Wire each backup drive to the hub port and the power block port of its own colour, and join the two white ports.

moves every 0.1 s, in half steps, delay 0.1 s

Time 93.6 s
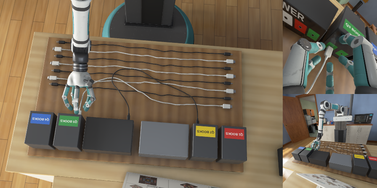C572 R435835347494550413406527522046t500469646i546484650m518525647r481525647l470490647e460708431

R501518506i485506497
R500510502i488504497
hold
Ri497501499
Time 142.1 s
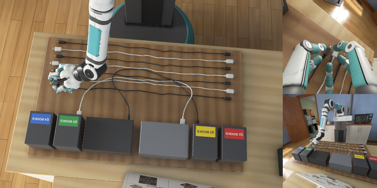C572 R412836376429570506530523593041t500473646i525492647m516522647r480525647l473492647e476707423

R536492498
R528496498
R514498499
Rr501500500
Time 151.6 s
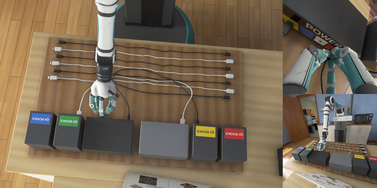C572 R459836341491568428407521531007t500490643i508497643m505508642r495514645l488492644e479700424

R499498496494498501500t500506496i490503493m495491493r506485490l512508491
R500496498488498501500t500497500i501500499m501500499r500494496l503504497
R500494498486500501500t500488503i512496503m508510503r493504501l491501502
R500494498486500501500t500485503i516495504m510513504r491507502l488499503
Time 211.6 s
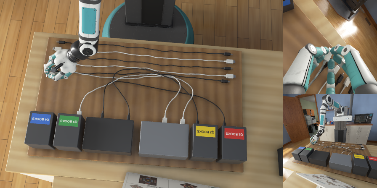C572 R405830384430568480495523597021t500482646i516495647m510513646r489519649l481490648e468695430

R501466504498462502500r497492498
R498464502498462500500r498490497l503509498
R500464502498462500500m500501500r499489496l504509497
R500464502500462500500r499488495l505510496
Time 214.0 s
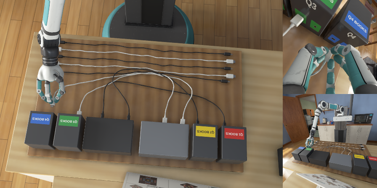C572 R408833354495565424407525528021t500482646i516495646m510514646r490518648l482491647e448705441

R500518482r498475489
R500508492r498474489l512523489
Rr498474488
Rr497473488l513524488
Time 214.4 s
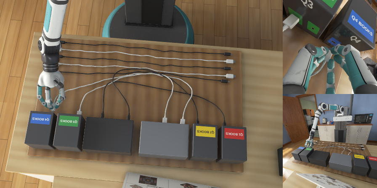C572 R407836350495565424407525528021t500482646i516495646m510514646r490518648l482491648e449711439

hold
R500500500r497472487l513525487
R502494491498496502500
R503488485498492502500r497471486l514526486
R501490485
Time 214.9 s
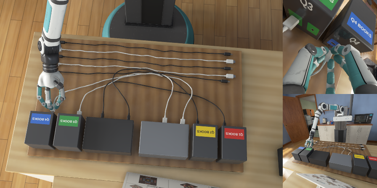C572 R408835349495565424407524526021t500482646i516495646m510514646r490518648l482491648e449711439

R499496488500498500500r497470485
R502500489l514527485
R500500490r497469485
R501500494l515528485
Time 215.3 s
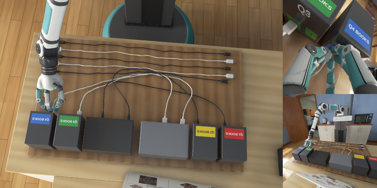C572 R408834346497565424406524525021t500482646i516495646m510514646r491517647l482491647e450712439

R500502498r496468484
R500500498l515529484
R500500498
Rr496467483
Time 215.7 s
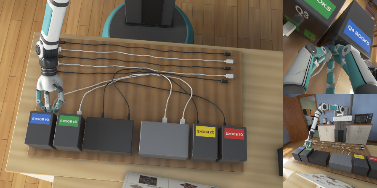C572 R408834345497565424406524525021t500482646i516495646m510514646r490517647l482492647e450712438

R500500498l516530483
Rr496466482
Rl516531482
Rr496465481
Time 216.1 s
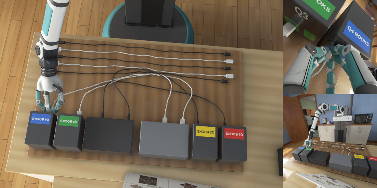C572 R407834345497565424406524525021t500482646i516495646m510514646r490517647l482491647e450713438

Rl516532482
Rr496464481
Rl517533481
Rr495464480
Rr495463480l517534480
hold
Rr495462479
Rt500499500i501500500m501501500r494463479
R502500500496500501500t500496500i505499500m503504500r491465479l513533480
R502498500492500502500t500493500i508497500m505506500r488469480l509532481
R500496500490502502500t500490500i510496500m506508500r485472481l504531482
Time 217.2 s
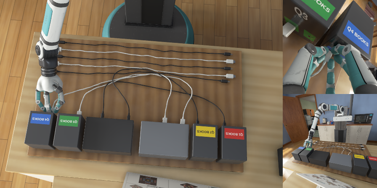C572 R408834345497564423406524525023t500481646i517495646m511515646r491517647l483491647e450713438

R500494498490502500500t500491500i513496501m506508500r484475483l501530484
R500494500490502500500i514495502r485475485l501529486
R500494498490500502500i516495503r488475486l503528487
R501494496490500502500i515496503r492474487l505527488
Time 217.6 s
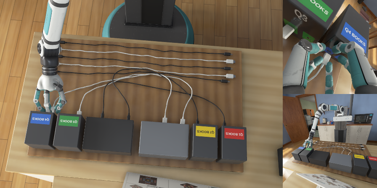C572 R407833344495558419406526524043t500470646i522492644m517524646r480521644l474494644e450714439

R501494496490502500500i514496503l505527489
R503496503490502500500i515496504r501474488l504526490
R503498514490500502500i515495505r505474489l502525493
R503506524492500502500i514496504r508474489l500524494
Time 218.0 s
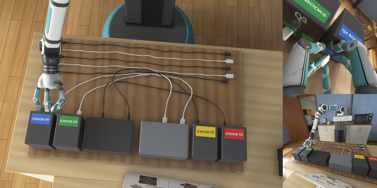C572 R407832345494552415406527523051t500470646i527491644m518525646r468522644l476495641e449714439

R504514528i509497503r512476489l495522497
R503522526i498500500r516481490l488510504
R502524518i491503499r514502501l487489511
R502524510i490503498r514511503l486482512
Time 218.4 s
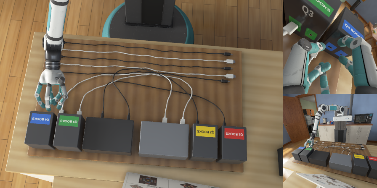C572 R408834349494549413406527522048t500469646i540487648m518525646r467510642l483514634e447715440

R501518504r513513503l486481511
R501512504r509509501l489488507
R500504502l497492502
hold
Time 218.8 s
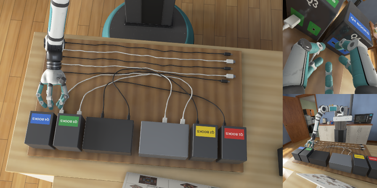C572 R408838351494549413406527522045t500469646i530490647m518525646r481523646l471495646e447719441

Rl500497500
Rl501499500
R511496504508500500500t500503500i496501500m498498500r502498500l504501500
R524492507522500497500t500504500i495502500m498497500r503497500l505501500
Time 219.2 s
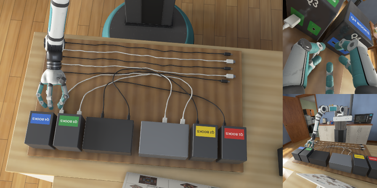C572 R408838351494549413406527522045t500469646i530490647m518525646r482524646l471491647e447719441

R532492507530500498500t500504500l505501500
R535496509530500498500t500504500i495502500m498497500r503497500l504501500
R526508507524500499500i497501500m498497500r502497500
R514524499514500499500t500502499i496501498m498497499r502497499l504501498
